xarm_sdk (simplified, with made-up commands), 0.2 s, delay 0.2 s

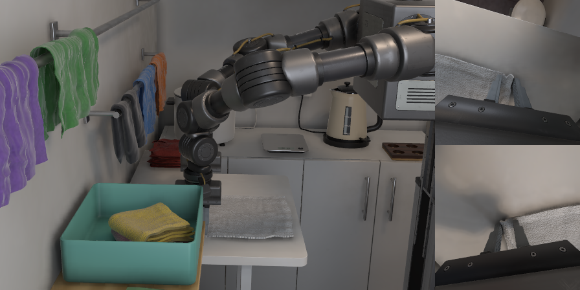R 567 -4 15, 0 3 -100, -100 1 0, 25. L 564 220 15, 0 0 -100, 100 0 0, 25. Base. Camera 497 1540 645, 2 -95 -30, -100 -2 1
right.set_servo_cartesian([566.8, -4.3, 15.2, 179.7, 1.9, -90.4])
right.set_gripper_position(193)
left.set_servo_cartesian([563.8, 219.5, 15.2, -179.9, -0.1, 90.2])
left.set_gripper_position(191)
base.move(0.0, 0.0, 0.0)

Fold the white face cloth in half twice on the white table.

right.set_servo_cartesian([561.9, -3.6, 12.1, 179.8, 1.9, -90.4])
right.set_gripper_position(129)
left.set_servo_cartesian([559.6, 220.0, 11.9, -179.9, -0.1, 89.7])
left.set_gripper_position(129)
